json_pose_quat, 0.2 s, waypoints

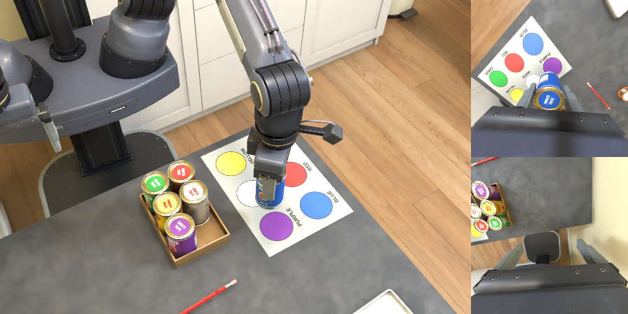R 443 -134 240, 0 0 -100, 0 -100 0, 110. L 592 251 138, 0 0 -100, 77 -64 0, 52. Camera 1048 -17 874, -57 24 -79, 41 91 -1
{"right": {"position": [0.443, -0.134, 0.240], "rotation": [0.000, 1.000, 0.000, -0.001], "gripper": 0.110}, "left": {"position": [0.592, 0.251, 0.138], "rotation": [0.001, 0.905, 0.425, -0.001], "gripper": 0.052}}

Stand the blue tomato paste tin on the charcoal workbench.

{"left": {"position": [0.598, 0.305, 0.132], "rotation": [0.000, 0.905, 0.425, 0.000], "gripper": 0.040}}
